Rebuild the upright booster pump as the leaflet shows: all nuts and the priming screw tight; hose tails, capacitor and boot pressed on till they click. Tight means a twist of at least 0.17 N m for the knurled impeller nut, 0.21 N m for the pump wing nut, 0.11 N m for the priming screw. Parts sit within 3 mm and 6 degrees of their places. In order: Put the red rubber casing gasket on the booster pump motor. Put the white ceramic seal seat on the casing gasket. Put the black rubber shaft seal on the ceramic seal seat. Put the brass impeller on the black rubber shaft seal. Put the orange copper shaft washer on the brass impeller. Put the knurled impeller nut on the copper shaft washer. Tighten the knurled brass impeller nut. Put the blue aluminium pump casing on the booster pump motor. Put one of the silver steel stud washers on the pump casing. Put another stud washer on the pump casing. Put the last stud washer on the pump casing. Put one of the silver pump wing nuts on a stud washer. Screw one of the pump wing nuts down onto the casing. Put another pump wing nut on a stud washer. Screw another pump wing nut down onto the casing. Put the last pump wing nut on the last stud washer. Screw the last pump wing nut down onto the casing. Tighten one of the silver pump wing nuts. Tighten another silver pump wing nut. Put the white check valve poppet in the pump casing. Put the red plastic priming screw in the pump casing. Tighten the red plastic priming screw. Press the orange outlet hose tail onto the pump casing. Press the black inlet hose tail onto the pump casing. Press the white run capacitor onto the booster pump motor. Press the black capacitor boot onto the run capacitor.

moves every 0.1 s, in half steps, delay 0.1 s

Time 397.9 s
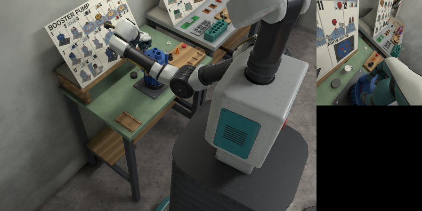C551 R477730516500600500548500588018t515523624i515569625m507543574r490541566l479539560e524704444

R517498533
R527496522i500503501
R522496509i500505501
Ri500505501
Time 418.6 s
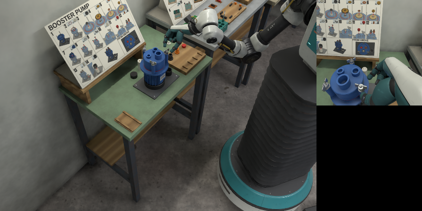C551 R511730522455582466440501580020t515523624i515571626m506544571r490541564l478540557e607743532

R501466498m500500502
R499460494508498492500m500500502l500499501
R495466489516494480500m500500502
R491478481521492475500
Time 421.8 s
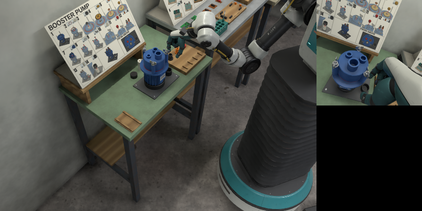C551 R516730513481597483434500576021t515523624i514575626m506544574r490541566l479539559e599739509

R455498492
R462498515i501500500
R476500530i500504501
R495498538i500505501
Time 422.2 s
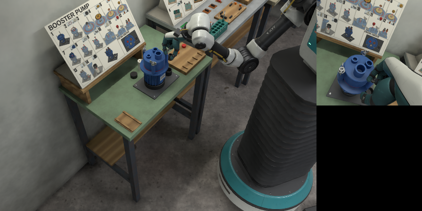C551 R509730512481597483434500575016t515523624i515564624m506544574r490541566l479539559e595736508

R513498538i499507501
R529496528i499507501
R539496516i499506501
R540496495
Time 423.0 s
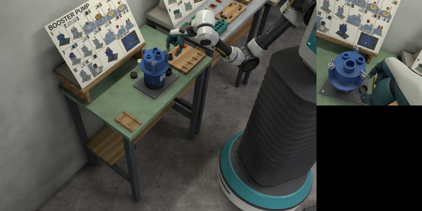C551 R516730516480596483434500575022t515523624i515577626m506544574r490541566l479539559e599739512

R474498469i501492499
R461498483i502493499
R456500498
R465498519
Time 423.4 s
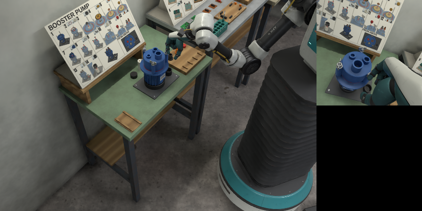C551 R513730511480597483434500576018t515523624i515568625m506544574r490541566l479539559e598737507

R479498532i500503501
R497498540i499505502
R513498538i499507502
R529498528i499507501
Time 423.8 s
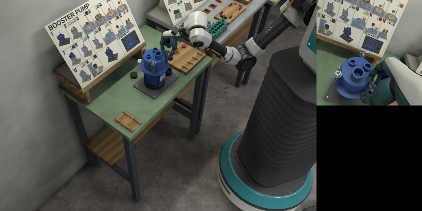C551 R508730515481597483434500575017t515523624i516566625m506544574r490541566l479539559e595736513

R538496512
R539496493i499503500
R534496478i499500500
R521496466i499498500
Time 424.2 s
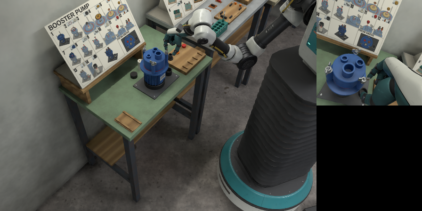C551 R514731518480596483434500575021t515523624i515575626m506544574r490541566l479539559e598739516

R505496462i500495499
R487496464i500493499
R475498471i501492499
R461496483i501493499
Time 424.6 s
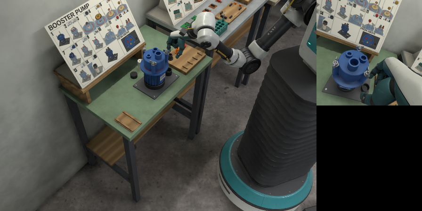C551 R516731513481597483435500576021t515523624i514575626m506544574r490541566l479539559e599739509

R454498497
R463500517i501500500
R479500532
R499500539i500505501
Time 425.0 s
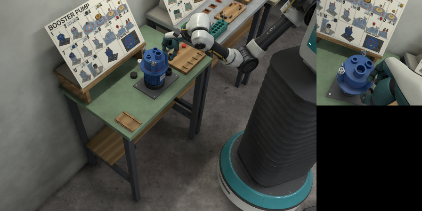C551 R509730512481597483434500575016t515523624i515564624m506544574r490541566l479539559e595736509

R513498538i499507502
R516496525i499507502
Ri499506501
hold
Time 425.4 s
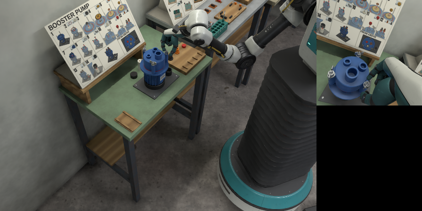C551 R509731518480596483434500575019t515523624i516570626m506544574r490541566l479539559e595737516

Ri499501500
Ri499499499
R505498497i500498499
R510498498i500497499
R514498497
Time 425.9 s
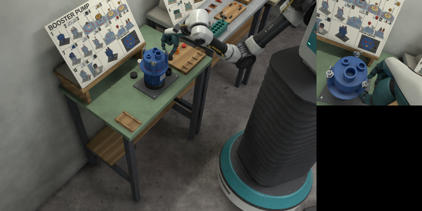C551 R510731519480597483434500575020t515523624i515573625m506544574r490541566l479539559e596737516

R516498496i500496500
R518498496i501495500
R518498496
R517498494i501493499
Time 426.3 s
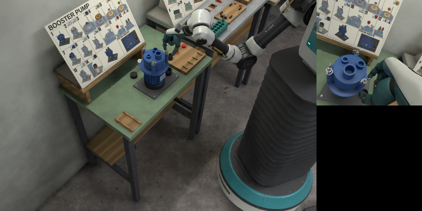C551 R512731519480596483434500575021t515523624i515574626m506544574r490541566l479539559e597738516

R517498492i500493499
R514498489i500493499
R513498487i500493499
R511498487i500493499
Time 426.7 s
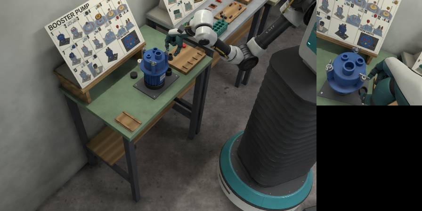C551 R514731518480596483434500575020t515523624i515572626m506544574r490541566l479539559e599739515

R511498485
R508498484i501492499
R506498482
R502498483i501491498
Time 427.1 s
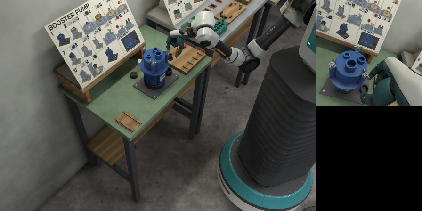C551 R515731516480596483434500575020t515523624i514573626m506544574r490541566l479539559e600739512

R500498482
R498498482i502490498
R495496481
R491496481i502490498
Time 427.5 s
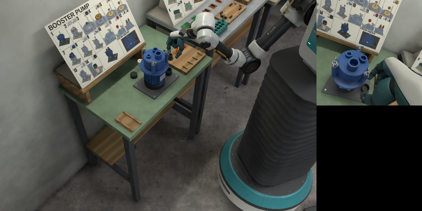C551 R516731514480597483435500576020t515523624i514572625m506544574r490541566l479539559e600739509

R501498498500500500500
hold
Ri502492499
Ri501498500
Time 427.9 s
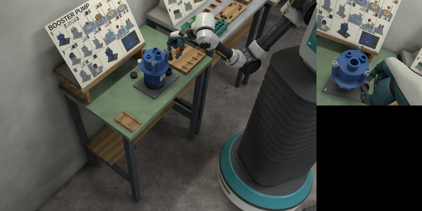C551 R516731514481597484435500576016t515523624i516564624m506544574r490541566l479539559e600739509

Ri501499501
Ri501501501
Ri500502501
R501496498i500503501
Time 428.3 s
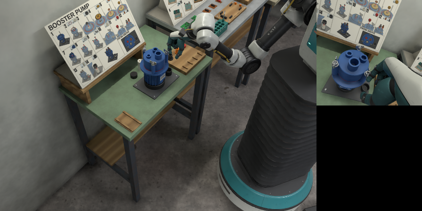C551 R516731514481597484435500576016t515523624i516564625m506544574r490541566l479539559e600739509

R504494501i500505501
R506492507i500505500
R507492511i500506500
R506494509i499504500
Ri499501500
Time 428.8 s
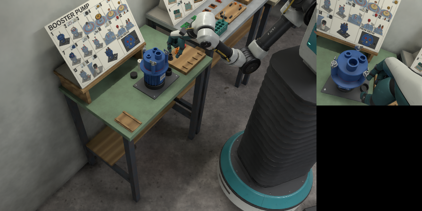C551 R516731515481597483435500576018t515523624i516569625m506544574r490541566l479539559e599739511

R504496499
hold
hold
R502478500
R498458499500498500500
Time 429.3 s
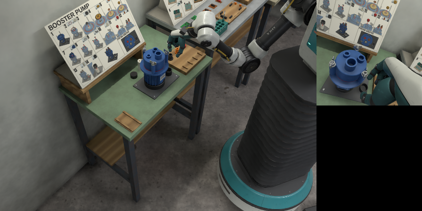C551 R517731515481597483435500576019t515523624i515570625m506544574r490541566l479539559e600739511

R485436495500494502500
R471438490500490500500
R463480490500486500500
R465530490500486500500
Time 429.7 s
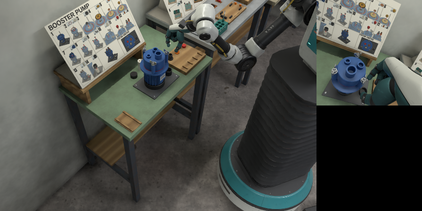C551 R514721515481597483432500574019t515523624i515570625m506544574r490541566l479539559e593734510

R478560495
R493552496
R501530498
hold
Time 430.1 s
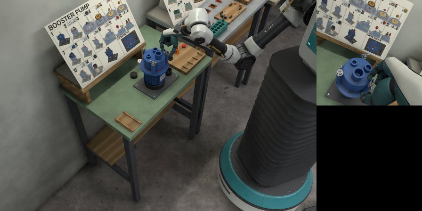C551 R508729514482597482428500569019t515523624i515570625m506544574r490541566l479539559e594736513

hold
hold
R502496501500498500500
R504496507
R505496511
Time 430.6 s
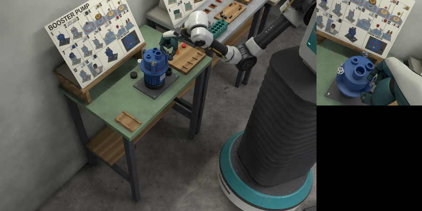C551 R508731514482597481428500569019t515523624i515570625m506544574r490541566l479539559e596737513

R505496513
R505496511
R507496511
R509496510
